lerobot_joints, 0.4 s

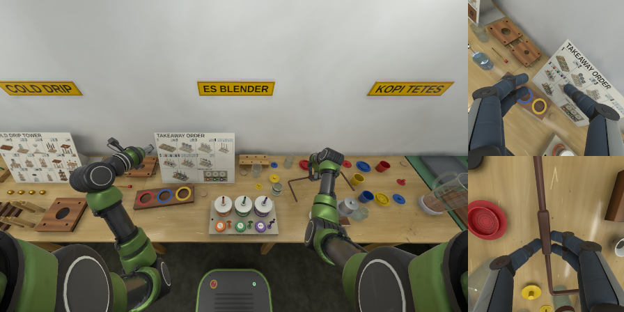R joints 22 22 74 15 -65 144, 615 -433 76, -8 -11 -99, -98 -16 10, 11, tips 0 -14 145, 12 14 146, -12 14 146. L joints 29 3 139 43 -87 109, 525 363 365, 63 25 -74, 59 -77 25, 55, tips 0 37 145, 12 -35 147, -12 -35 147. Torso joints 676. Base. Head 0 52. Camera 109 -1 896, 62 0 -78, 0 -100 0
{"right_j1.pos": 22.4, "right_j2.pos": 22.1, "right_j3.pos": 74.3, "right_j4.pos": 15.0, "right_j5.pos": -64.7, "right_j6.pos": 143.7, "right_grip.pos": 8, "right_thumb_x.pos": 0.0, "right_thumb_y.pos": -14.0, "right_thumb_z.pos": 144.9, "right_index_x.pos": 11.5, "right_index_y.pos": 13.8, "right_index_z.pos": 146.3, "right_middle_x.pos": -11.5, "right_middle_y.pos": 13.7, "right_middle_z.pos": 146.4, "left_j1.pos": 28.8, "left_j2.pos": 2.7, "left_j3.pos": 139.3, "left_j4.pos": 43.1, "left_j5.pos": -86.5, "left_j6.pos": 109.2, "left_grip.pos": 43, "left_thumb_x.pos": 0.0, "left_thumb_y.pos": 36.5, "left_thumb_z.pos": 145.0, "left_index_x.pos": 11.5, "left_index_y.pos": -35.3, "left_index_z.pos": 146.8, "left_middle_x.pos": -11.5, "left_middle_y.pos": -35.5, "left_middle_z.pos": 146.6, "t1.pos": 676.3, "forward.pos": 0.0, "left.pos": 0.0, "turn_left.pos": 0.0, "pan.pos": -0.1, "tilt.pos": 51.6}

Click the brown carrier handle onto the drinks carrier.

{"right_j1.pos": 13.3, "right_j2.pos": 23.6, "right_j3.pos": 77.1, "right_j4.pos": -7.8, "right_j5.pos": -77.6, "right_j6.pos": 141.8, "right_grip.pos": 0, "right_thumb_x.pos": 0.0, "right_thumb_y.pos": 1.0, "right_thumb_z.pos": 138.6, "right_index_x.pos": 11.5, "right_index_y.pos": 2.5, "right_index_z.pos": 141.9, "right_middle_x.pos": -11.5, "right_middle_y.pos": 2.3, "right_middle_z.pos": 142.1, "left_j1.pos": 28.8, "left_j2.pos": 2.6, "left_j3.pos": 139.3, "left_j4.pos": 43.1, "left_j5.pos": -86.5, "left_j6.pos": 109.2, "left_grip.pos": 44, "left_thumb_x.pos": 0.0, "left_thumb_y.pos": 36.7, "left_thumb_z.pos": 145.0, "left_index_x.pos": 11.5, "left_index_y.pos": -35.7, "left_index_z.pos": 146.9, "left_middle_x.pos": -11.5, "left_middle_y.pos": -35.8, "left_middle_z.pos": 146.7, "t1.pos": 676.3, "forward.pos": 0.0, "left.pos": 0.2, "turn_left.pos": 0.0, "pan.pos": -0.1, "tilt.pos": 51.6}
